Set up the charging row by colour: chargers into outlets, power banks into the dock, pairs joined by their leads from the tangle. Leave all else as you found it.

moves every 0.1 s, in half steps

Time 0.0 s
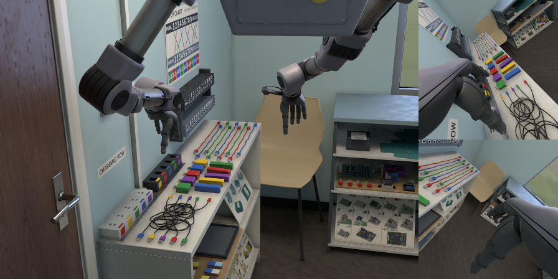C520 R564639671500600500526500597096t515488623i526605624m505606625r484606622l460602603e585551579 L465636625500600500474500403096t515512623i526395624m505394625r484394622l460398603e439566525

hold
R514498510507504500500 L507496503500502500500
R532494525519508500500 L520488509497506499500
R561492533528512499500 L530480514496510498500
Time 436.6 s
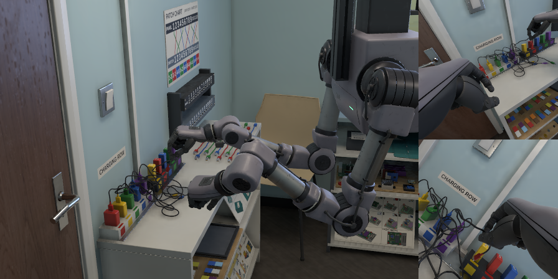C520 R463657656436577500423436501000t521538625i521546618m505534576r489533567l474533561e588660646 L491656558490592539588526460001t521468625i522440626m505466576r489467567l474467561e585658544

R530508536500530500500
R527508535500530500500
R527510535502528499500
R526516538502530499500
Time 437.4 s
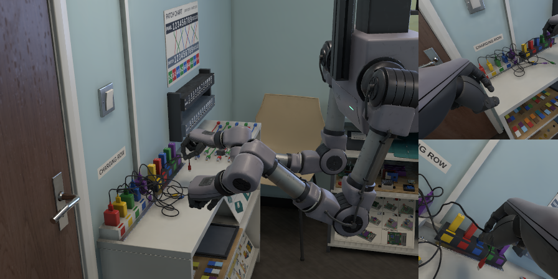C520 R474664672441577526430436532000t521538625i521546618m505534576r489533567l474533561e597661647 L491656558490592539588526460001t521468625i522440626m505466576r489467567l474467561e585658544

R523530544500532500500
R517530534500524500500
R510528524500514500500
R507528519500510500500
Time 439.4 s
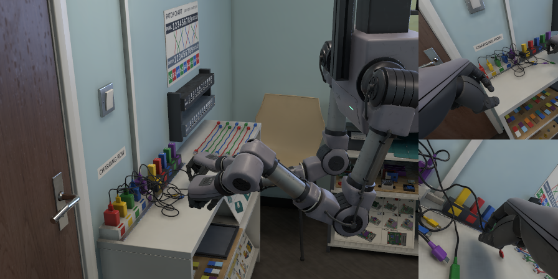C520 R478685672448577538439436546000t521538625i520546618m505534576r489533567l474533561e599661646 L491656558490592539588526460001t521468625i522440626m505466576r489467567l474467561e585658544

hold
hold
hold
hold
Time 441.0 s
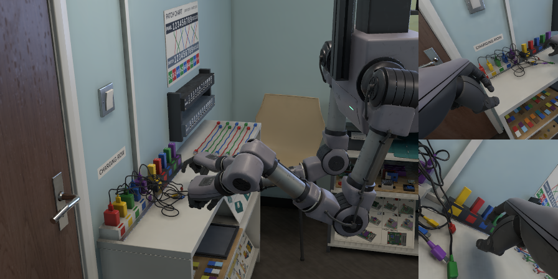C520 R478685672448577538439436546015t521526625i523577625m505534576r489533567l474533561e599661646 L491656558490592539588526460001t521468625i522440626m505466576r489467567l474467561e585658544

R502498499
R507492496
R512486493
R518476487
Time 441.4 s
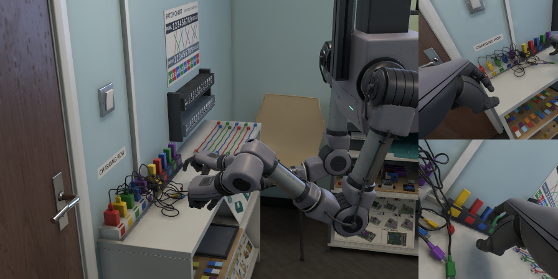C520 R480683671448577538439436546015t521525625i523577625m505534576r489533567l474533561e600661645 L491656558490592539588526460001t521468625i522440626m505466576r489467567l474467561e585658544

R523468483
R524464482
R521466484
R512480490
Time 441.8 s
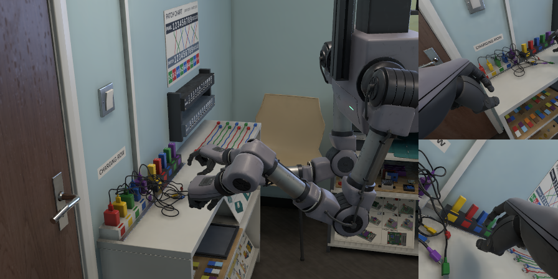C520 R484676668448577538439436546015t521525625i523577625m505534576r489533567l474533561e605660639 L491656558490592539588526460001t521468625i522440626m505466576r489467567l474467561e585658544

hold
hold
hold
hold
Lt500504500i501494500
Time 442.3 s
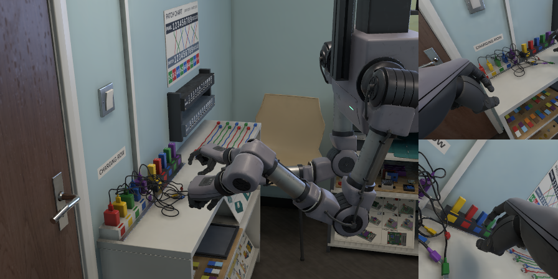C520 R485675668448577538439436546015t521525625i523577625m505534576r489533567l474533561e605660638 L491656558490592539588526460001t521469625i522440626m505466576r489467567l474467561e585658544

hold
Lt500503500
R500498500
hold
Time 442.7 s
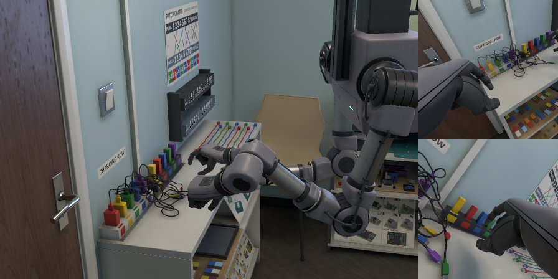C520 R485675668448577538439436546015t521525625i523577625m505534576r489533567l474533561e605660638 L491656558490592539588526460007t521472625i522434626m505466576r489467567l474467561e585658544

R500500500
hold
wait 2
R493494507496498493500 L487506491499492494500
R486488511492496484500 L475514483498482489500
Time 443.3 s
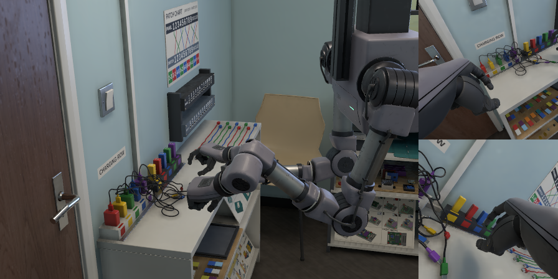C520 R484675669451579536436439547015t521525625i523577625m505534576r489533567l474533561e605660638 L490657557491592538590524464008t521472625i522434626m505466576r489467567l474467561e584658545

R476486508489492479500 L465518477496474486500
R475490494486486478500 L462520474494470483500
R474492481486478478500 L463520471493468481500
R472492470488474481500 L463520471491468482500
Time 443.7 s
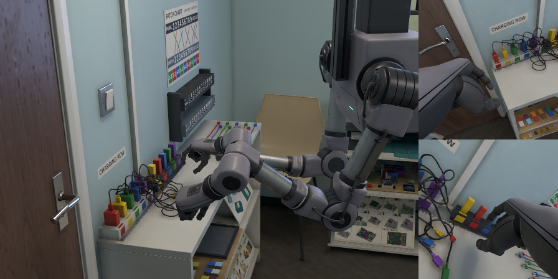C520 R479673666460589523422454543016t521525625i523577625m505534576r489533567l474533561e597660637 L482662551495594533598511483008t521472625i522434626m505466576r489467567l474467561e578656547

R469496463488470484500 L462518474491466482500
R469498458489470486500 L462518477492466484500
R471498457491468489500 L464518480492466484500
R469500451489468490500 L462518481493466481500
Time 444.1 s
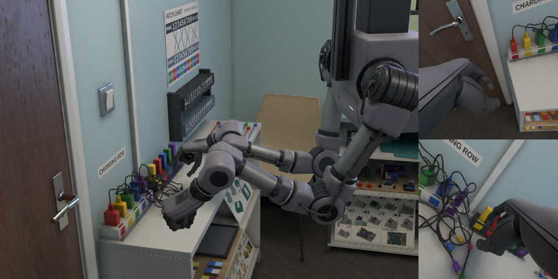C520 R473673657465593508411464527016t521525625i523577625m505534576r489533567l474533561e589659636 L474666546500596528600497508008t521472625i522434626m505466576r489467567l474467561e571653551

R471502450489468490500 L461514487493468481500
R470502448489468490500 L460514490494468483500
R470504445489466493500 L460514492494466483500
R471504447489468493500 L461514494494468483500
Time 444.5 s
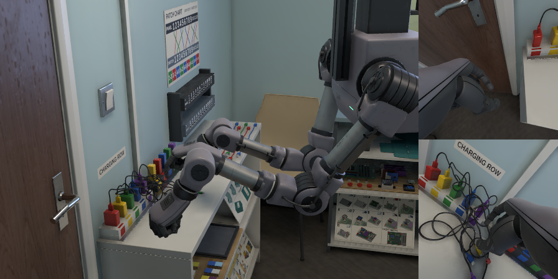C520 R466674645471595493404471507016t521525625i523577625m505534576r489533567l474533561e581658636 L466669544507597525594485531008t521472625i522434626m505466576r489467567l474467561e561647554

R473506449487470491500 L461514498494468483500
R473510446486468490500 L460514499496466482500
R475512449485470488500 L461510501494466483500
R477512448485470488500 L462510500494466483500
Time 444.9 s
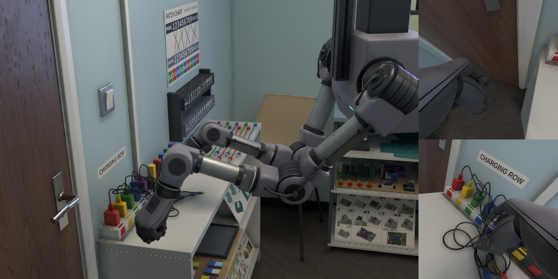C520 R461676633482596478403479488016t521525625i523577625m505534576r489533567l474533561e572655638 L458672543514596524580474554008t521472625i522434626m505466576r489467567l474467561e551640555

R480510449485472488500 L465508501493468485500
R483508454486474490500 L469504500491468486500
R487504461487476491500 L476500499489472490500
R492500472490480492500 L483498499491478494500
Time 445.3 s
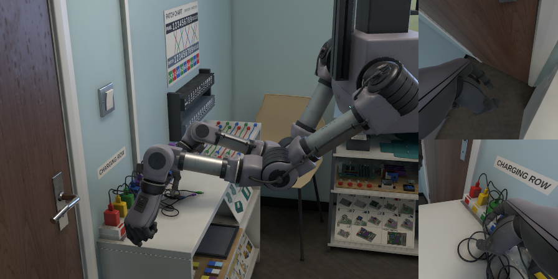C520 R458677623494594467405484472016t521525625i523577625m505534576r489533567l474533561e563652640 L452672543518596522564472571008t521472625i522434626m505466576r489467567l474467561e541630556

R497498483 L492500498495488496500
hold
hold
hold
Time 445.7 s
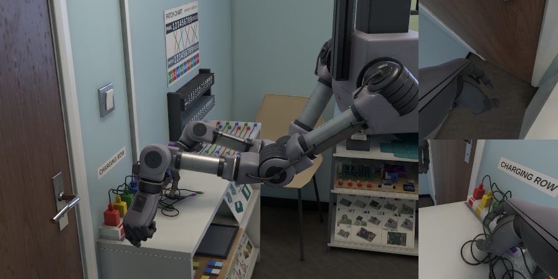C520 R459677622496594466406485469016t521525625i523577625m505534576r489533567l474533561e561651640 L452672543519596521561472574008t521472625i522434626m505466576r489467567l474467561e539627556

hold
B500499499
B498493495
B494482487
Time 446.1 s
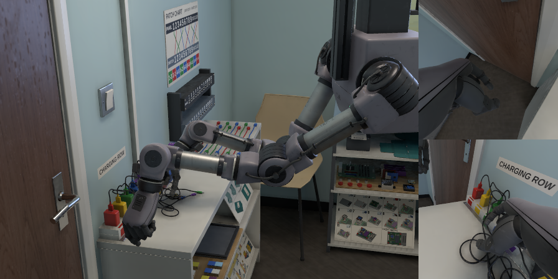C520 R459677624496594466406485470016t521525625i523577625m505534576r489533567l474533561e562651641 L451672545519596521562472573008t521472625i522434626m505466576r489467567l474467561e539627557

B490469477
B486456467
B483447460
B481442457
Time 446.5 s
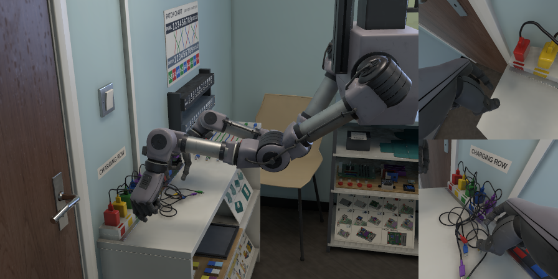C520 R468677659492594467403485480016t521525625i523578625m505534576r489533567l474533561e571651662 L453672582521596519569472567008t521472625i522434626m505466576r489467567l474467561e541627580

B480439454
B480440454
B481443456
B482447461
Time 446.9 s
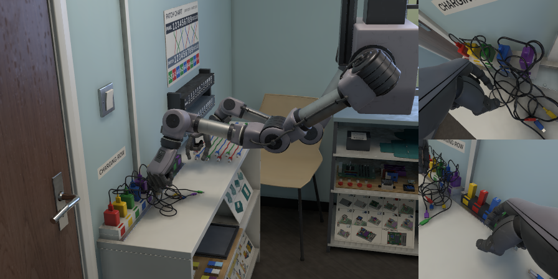C520 R486677703488594468401485493016t521525625i523578625m505534576r489533567l474533561e588651693 L461672628523596516577472557008t521472625i522434626m505466576r489467567l474467561e548627616

B486457468
B490469476
B494481485
hold
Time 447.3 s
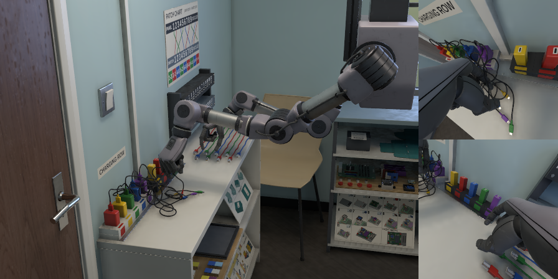C520 R497677723486594469401485499016t521525625i523578625m505534576r489533567l474533561e600651709 L467672650524596514581472552008t521472625i522434626m505466576r489467567l474467561e554627635

hold
hold
L499500498
hold
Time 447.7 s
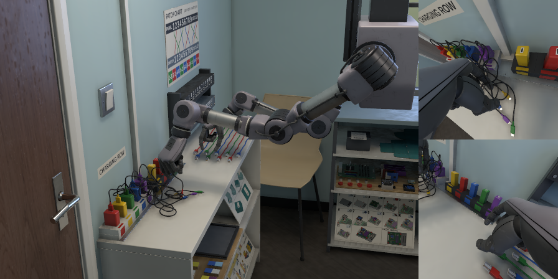C520 R496677722486594469401485499016t521525625i523578625m505534576r489533567l474533561e600651709 L466672649524596514581472552008t521472625i522434626m505466576r489467567l474467561e554627635

hold
hold
hold
hold
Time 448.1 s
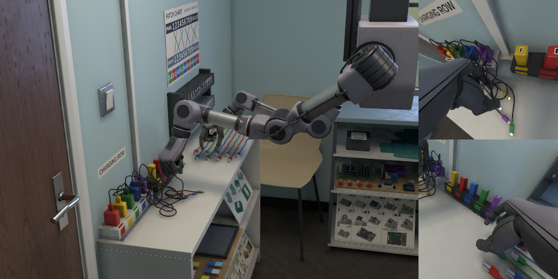C520 R496677722486594469401485499016t521525625i523578625m505534576r489533567l474533561e600651709 L466672649524596514581472552008t521472625i522434626m505466576r489467567l474467561e554628635

R503514505 L506514513
R506526510 L510528524500502500500
R509532514500502500500 L515542524
R507530512 L512544516
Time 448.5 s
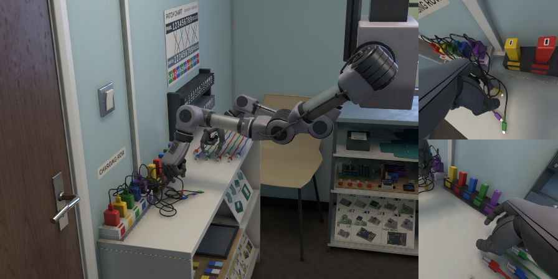C520 R497682725486594469401485500016t521525625i523578625m505534576r489533567l474533561e602652711 L469679653524596514581472551008t521472625i522434626m505466576r489467567l474467561e555628637

R504518507 L508528505
hold
L498500501
hold
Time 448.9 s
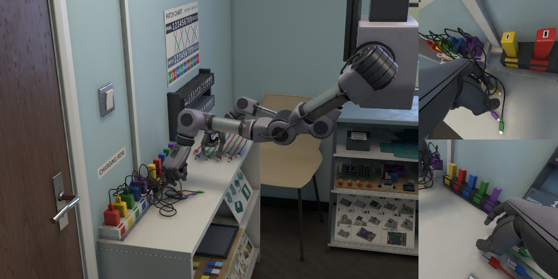C520 R498683725486594469401485500016t521525625i523578625m505534576r489533567l474533561e603652711 L469681654524596514581472551008t521472625i522434626m505466576r489467567l474467561e556629637

L500500500
hold
hold
R499500498
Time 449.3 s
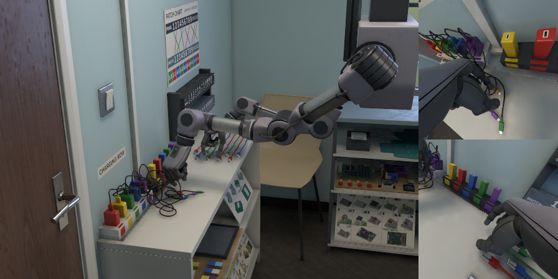C520 R498683725486594469401485500016t521525625i523578625m505534576r489533567l474533561e602652711 L469681654524596514581472551008t521472625i522434626m505466576r489467567l474467561e556629637

R498498497 L499500498
hold
hold
hold
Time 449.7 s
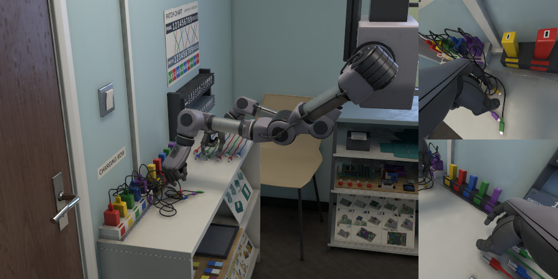C520 R497683725486594469401485500016t521525625i523578625m505534576r489533567l474533561e602652711 L469681654524596514581472551008t521472625i522434626m505466576r489467567l474467561e556629637

L503470493
L504444488500504500500
L510448486497516499500
L517474489494530499500
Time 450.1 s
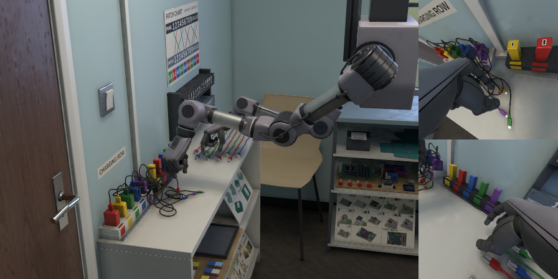C520 R497683725486594469401485500016t521525625i523578625m505534576r489533567l474533561e602652711 L470672651525596511585473545008t521472625i522434626m505466576r489467567l474467561e557630637

L516490492494538499500
L513496494494540499500
L507500493493540500500
L506502494493540500500
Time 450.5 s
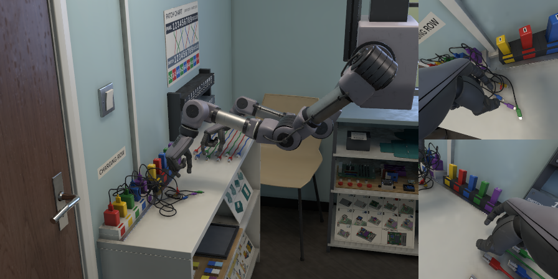C520 R497683725486594469401485500016t521525625i523578625m505534576r489533567l474533561e602652711 L473672649527596499594474520008t521472625i522434626m505466576r489467567l474467561e560633636

L506502494491538501500
L507502493491538501500
L506502494492540503500
L505504492490538504500
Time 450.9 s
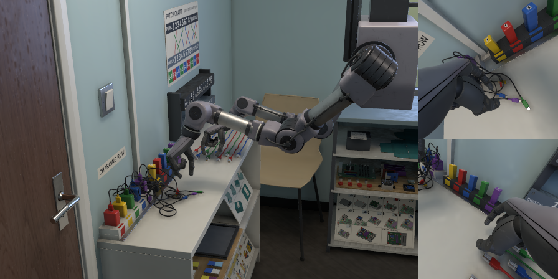C520 R497683725486594469401485500016t521525625i523578625m505534576r489533567l474533561e602652711 L474672648523596486597476494008t521472625i522434626m505466576r489467567l474467561e563636636

L504504491490538504500
L505502492490540504500
L503502493489538502500
L505502492488538503500
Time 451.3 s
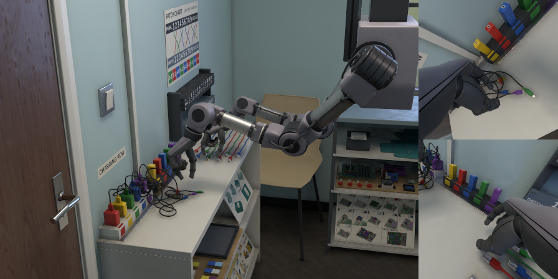C520 R497683725486594469401485500016t521525625i523578625m505534576r489533567l474533561e602652711 L475673645515595473592476469008t521472625i522434626m505466576r489467567l474467561e565638635

L503502493489538502500
L505502492489538502500
L505502492489538502500
L506502494489538502500
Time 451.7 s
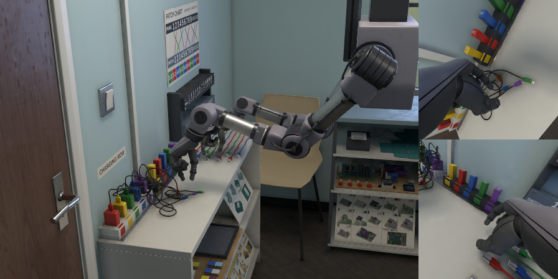C520 R497683725486594469401485500016t521525625i523578625m505534576r489533567l474533561e602652711 L475673644504592462580474446008t521472625i522434626m505466576r489467567l474467561e567640634

L506500494489538502500
L504502495489538502500
L504502495489538502500
L507502496488538500500
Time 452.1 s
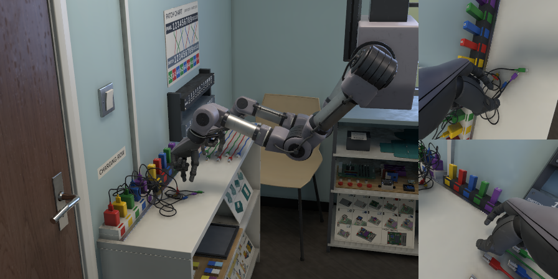C520 R497683725486594469401485500016t521525625i523578625m505534576r489533567l474533561e602652711 L476673642491589456563470428008t521472625i522434626m505466576r489467567l474467561e569641633

L508502497488538500500
L506502499489538502500
L504502500491538501500
L507502500491538501500
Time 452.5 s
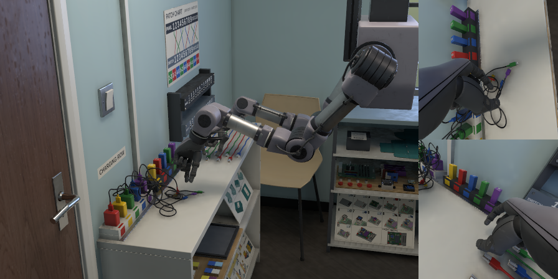C520 R498683725486594469401485500016t521525625i523578625m505534576r489533567l474533561e602652711 L476673642477585453541465416008t521472625i522434626m505466576r489467567l474467561e570642633

L507502500491540501500
L508502502493540500500
L507500503493538500500
L506502506493538500500
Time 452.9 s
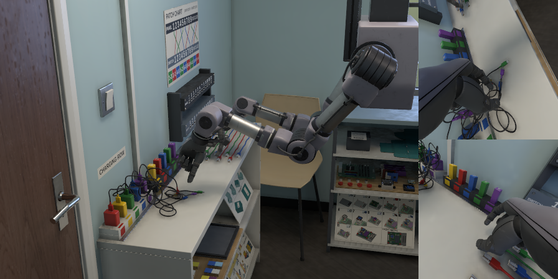C520 R497683725486594469401485500016t521525625i523578625m505534576r489533567l474533561e602652711 L477673642464583457516460410008t521472625i522434626m505466576r489467567l474467561e571643632

L507502507493538500500
L506502506494538501500
L504502507495540503500
L505504508495540503500
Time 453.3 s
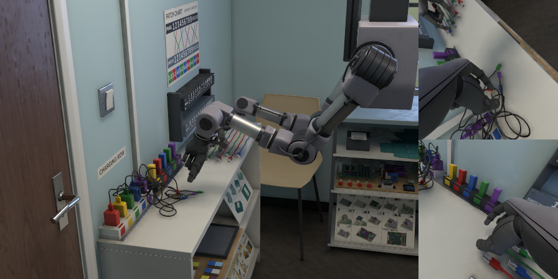C520 R497683725486594469401485500016t521525625i523578625m505534576r489533567l474533561e602652711 L478674644451580466490456411008t521472625i522434626m505466576r489467567l474467561e571644632

L505504511495540503500
L505504511496538505500
L500506512498538504500
L497510514498538504500
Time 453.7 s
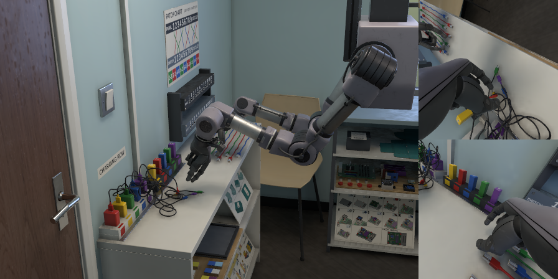C520 R498683725486594469401485500016t521525625i523578625m505534576r489533567l474533561e602652711 L478675647441578479467452419008t521472625i522434626m505466576r489467567l474467561e572645631

L489520516500528504500
L484530520504518502500
L488524515
hold
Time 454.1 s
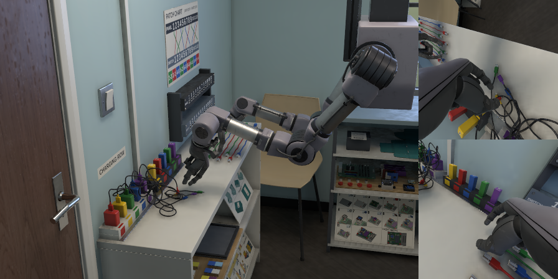C520 R497683725486594469401485500016t521525625i523578625m505534576r489533567l474533561e602652711 L476679651438577487458453422008t521472625i522434626m505466576r489467567l474467561e570644630

hold
hold
L492502505498490497500
L483506511497478495500
R498500501 L479506516499470494500
